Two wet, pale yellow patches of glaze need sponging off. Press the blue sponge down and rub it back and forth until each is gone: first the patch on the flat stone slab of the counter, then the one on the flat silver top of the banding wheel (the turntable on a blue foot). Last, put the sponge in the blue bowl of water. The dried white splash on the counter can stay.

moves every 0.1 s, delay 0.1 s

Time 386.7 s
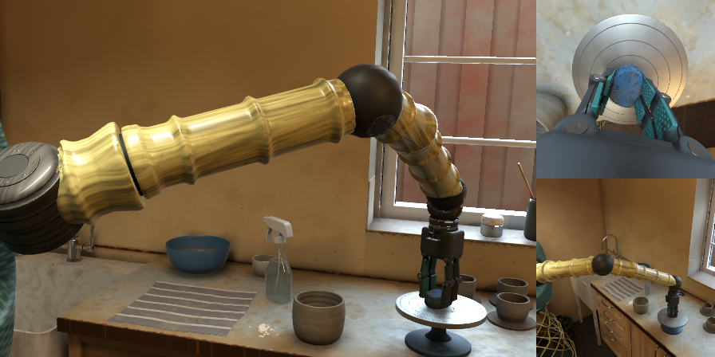C510 R602621584500600500567500426043e538511496

R522503503
R517503501
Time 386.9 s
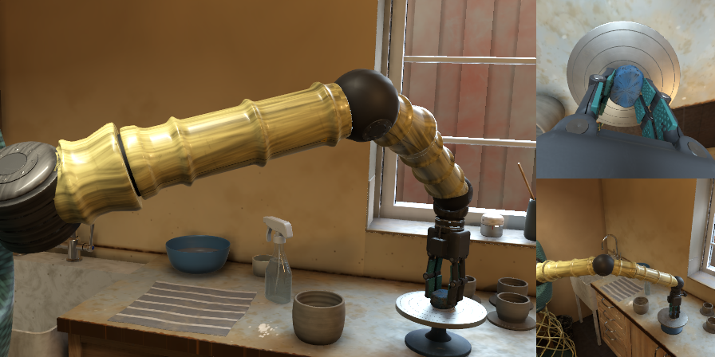C510 R606621584500600500567500426043e538513497

R495501497
R472501493e502486481
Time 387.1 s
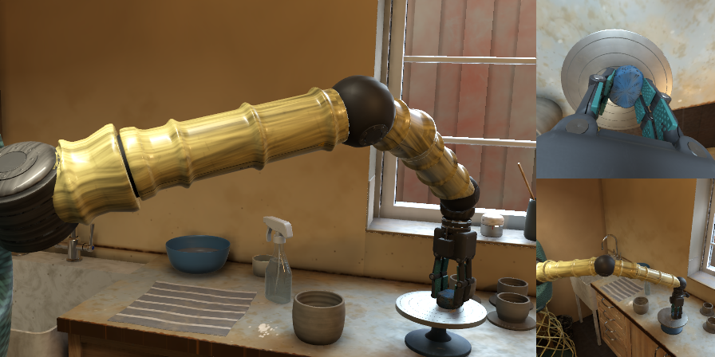C510 R608621584500600500567500426043e538516500

R459499493e502482476
R459498494
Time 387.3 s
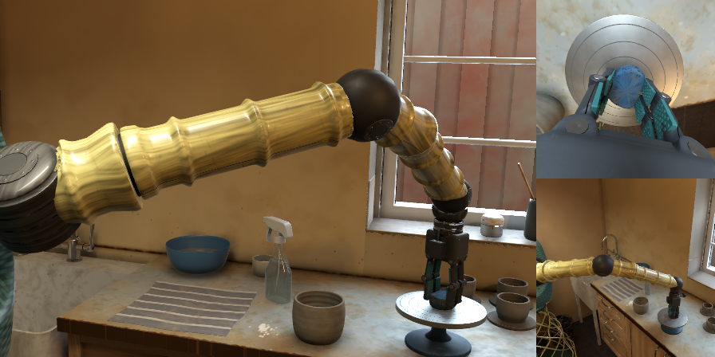C510 R599622582500600500567500426043e538510493

R480498499
R504499503
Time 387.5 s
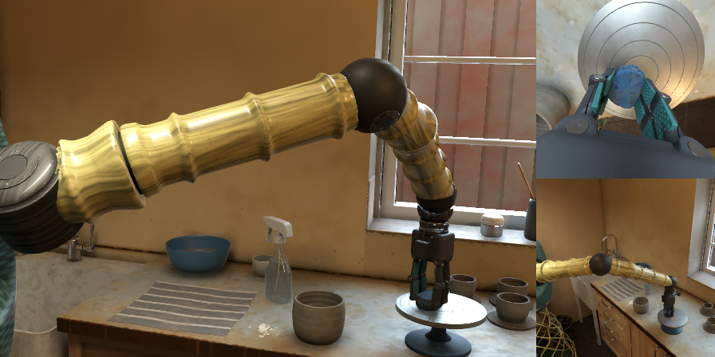C510 R594622582500600500567500426043e538508491

R516499505
R518499503
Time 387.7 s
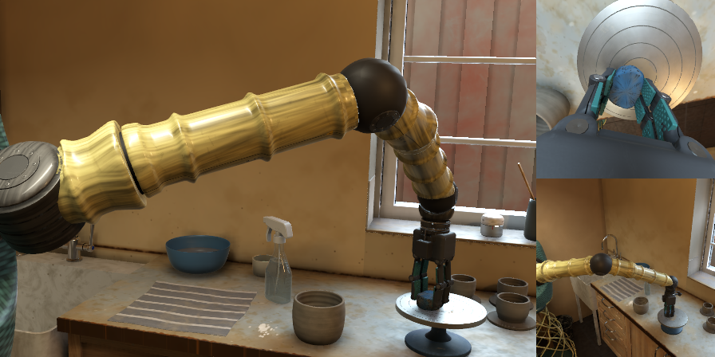C510 R598621583500600500567500426043e538509493

R517500493
R515500485
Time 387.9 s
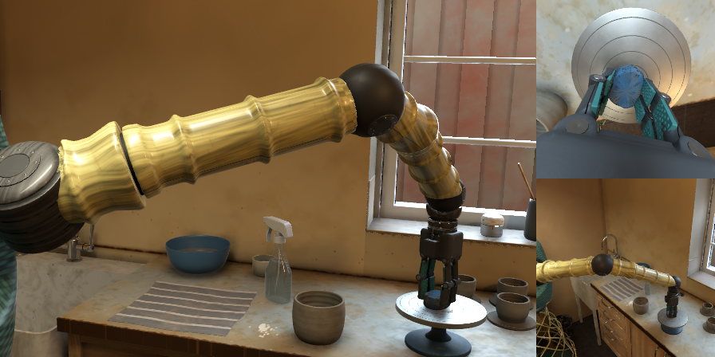C510 R602621582500600500567500426043e538510494

R514500483
R510501487
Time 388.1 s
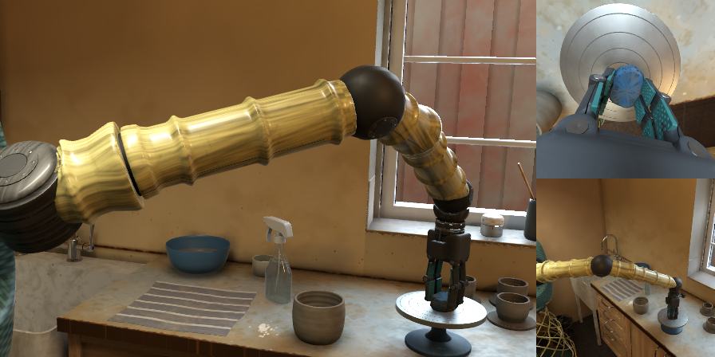C510 R604621579500600500567500426043e538511492

R496502505e501506504
R481501523e496501516
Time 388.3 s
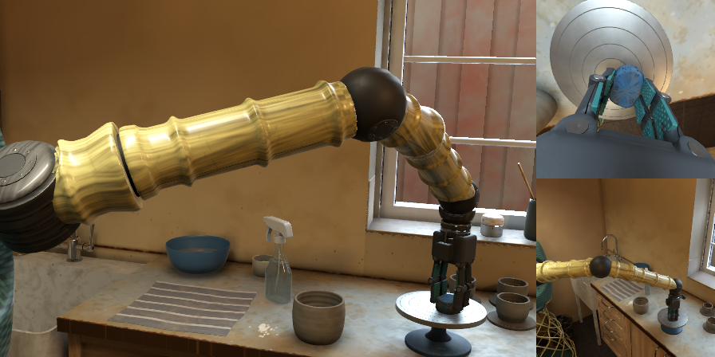C510 R605621577500600500567500426043e539512490

R474500531e493498523
R474499530
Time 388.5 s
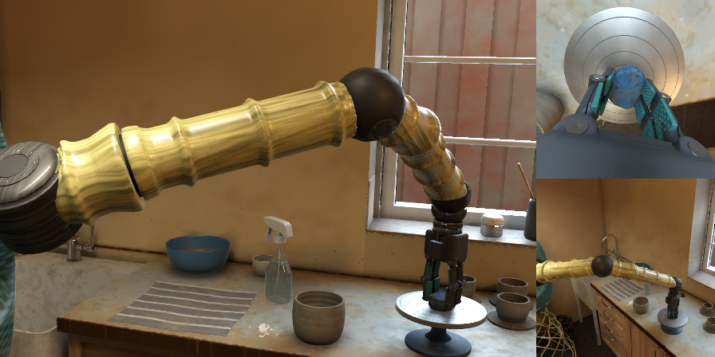C510 R601622583500600500567500426043e538512494

R481499519
R489496508
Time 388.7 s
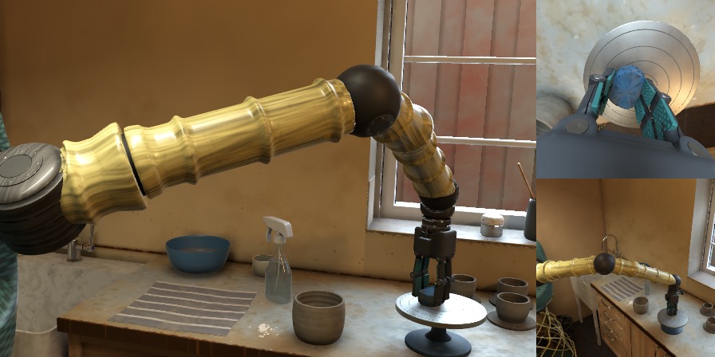C510 R597622590500600500567500426043e536509500

R495485502
R496472502
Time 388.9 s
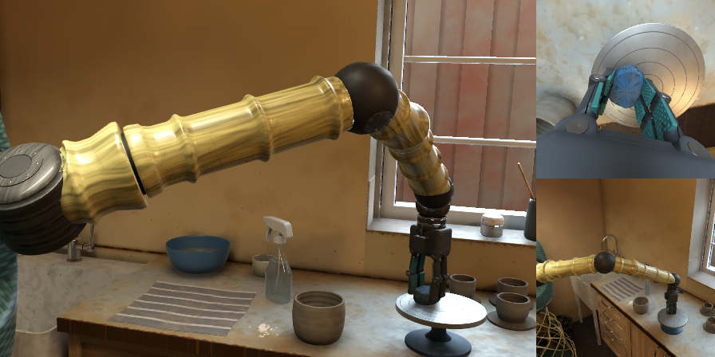C510 R596620590500600500567500426043e536509500

R489464506
R479464513e496487499
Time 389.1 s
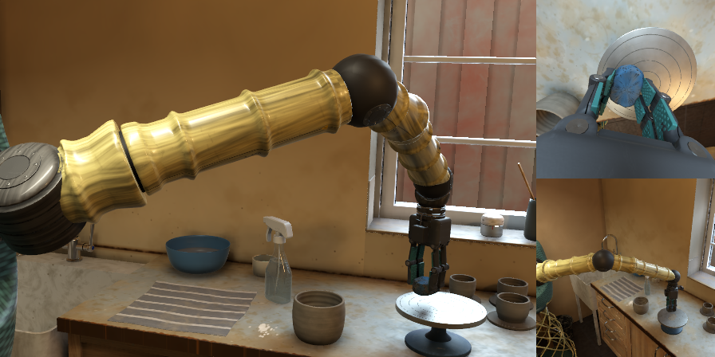C510 R594611592500600500567500426043e534504498

R468474522e494489507
R460488527e491491516
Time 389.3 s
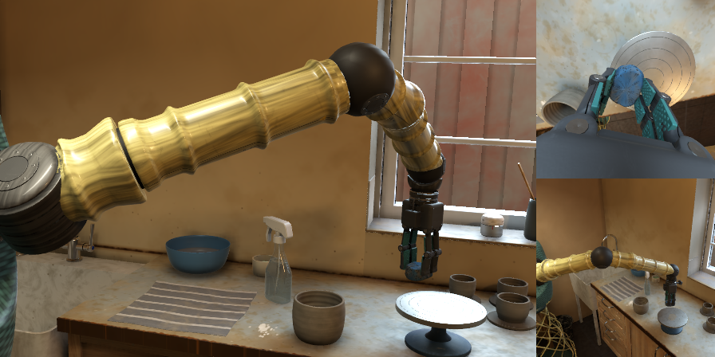C510 R587605597500600501567500426043e533500499

R460500526e491495519
R466505521e493499517
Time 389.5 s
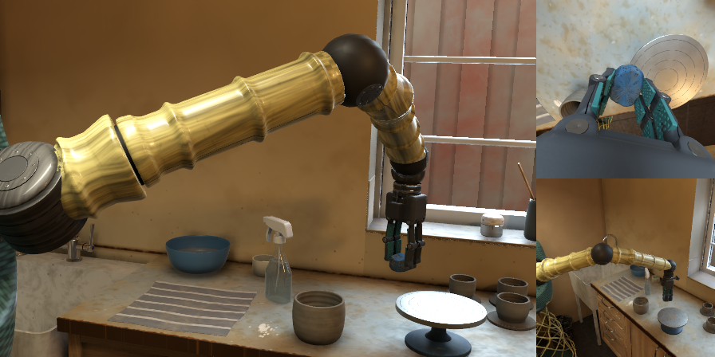C510 R581604602500600500567500426043e531498501

R478504513e497502511
R490503506e500504505
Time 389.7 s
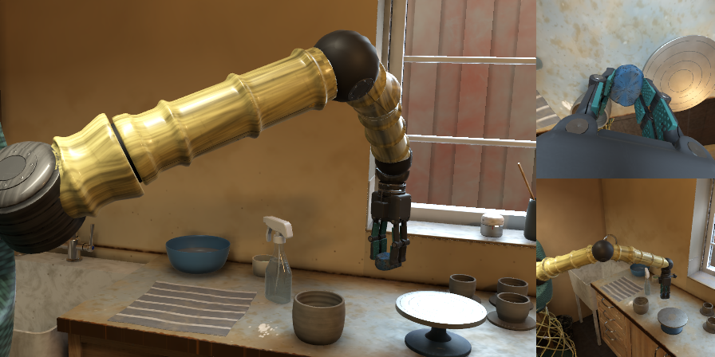C510 R574605606500600500567500426043e529497505

R499502501
R503503499
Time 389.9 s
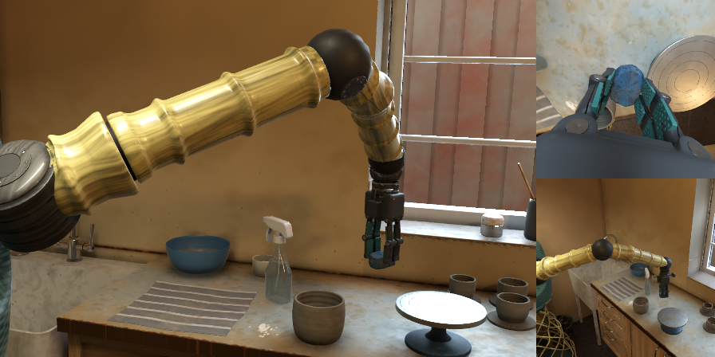C510 R572605607500600500567500426043e529497507

hold
hold
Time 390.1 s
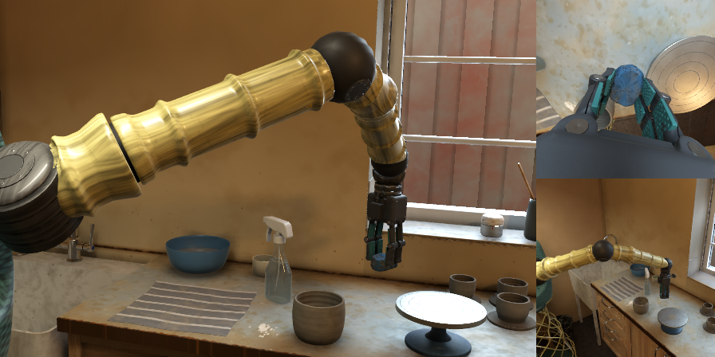C510 R574607607500600500567500426043e529498507

hold
hold
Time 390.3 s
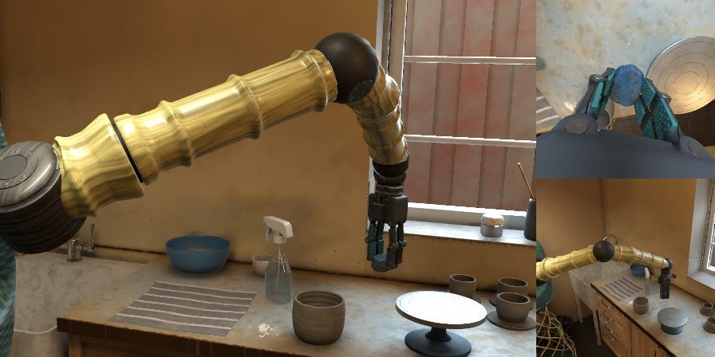C510 R574606607500600500567500426043e529498507

R496497500
R497497500
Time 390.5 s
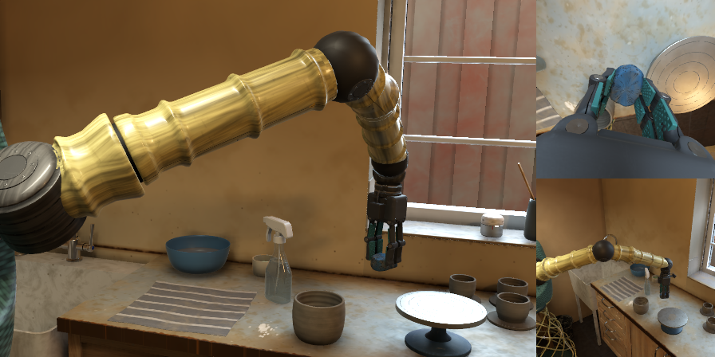C510 R573606607500600500567500426043e529497507

R498497500
hold
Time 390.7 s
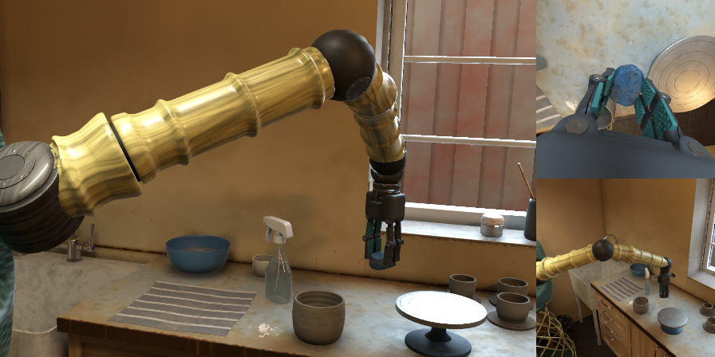C510 R572605607500600500567500426043e529497507

hold
hold
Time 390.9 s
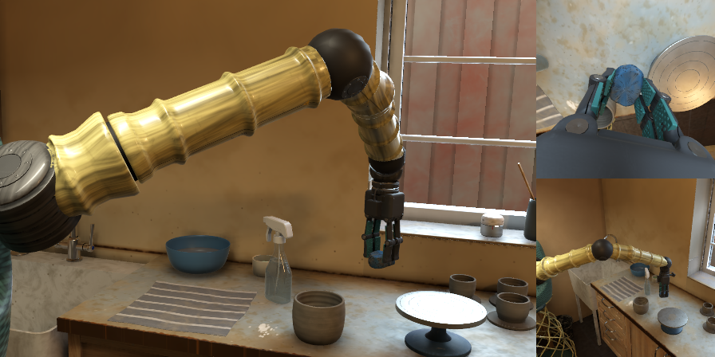C510 R572605607500600500567500426043e529497507

hold
hold
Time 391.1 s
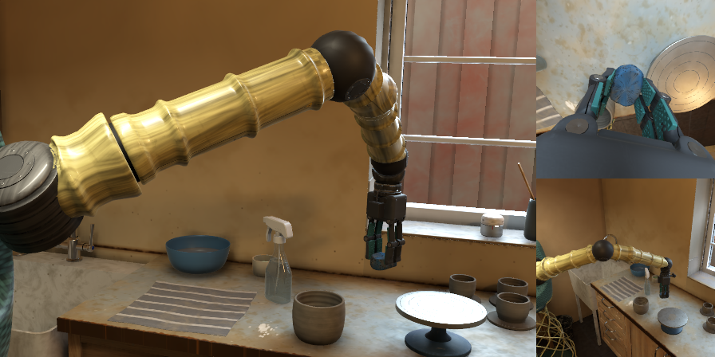C510 R573606607500600500567500426043e529497507

R491497510
R484497521
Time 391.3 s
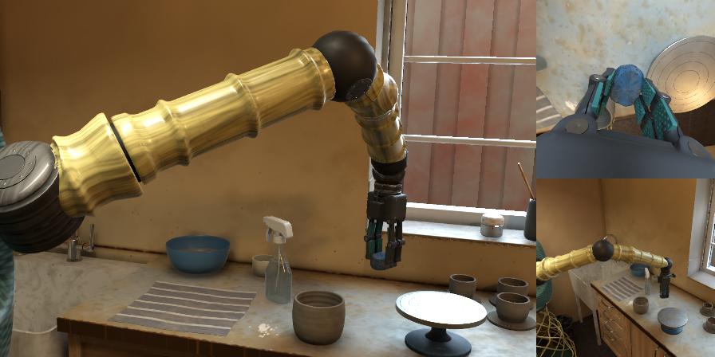C510 R573605607500600500567500426043e529497507

R478498534
R473498542
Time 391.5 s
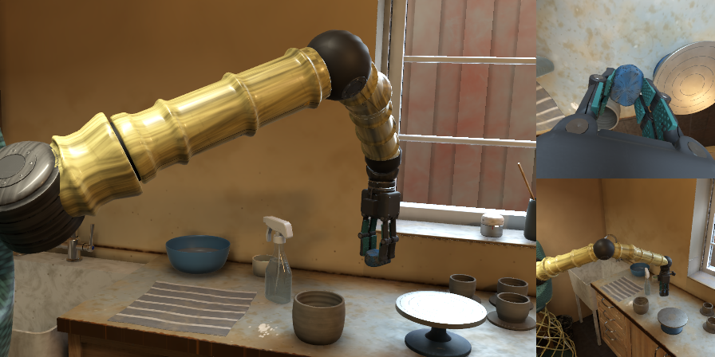C510 R568605616500600500567500426043e526497515

R471497546501500499500e484507536
R472497546502500499500
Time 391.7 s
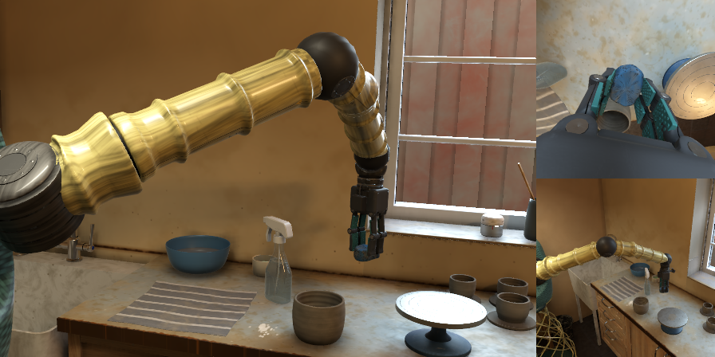C510 R563604623500600500567500426043e524497519

R473498546
R473499546502500500500
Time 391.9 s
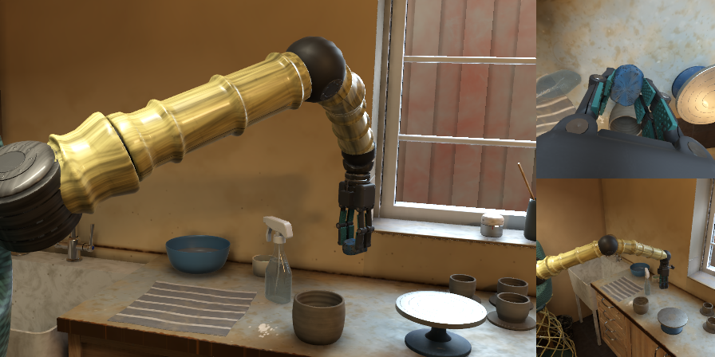C510 R558604634501600501567500426043e520499527

R471499547503500500500
R470498546503500500500
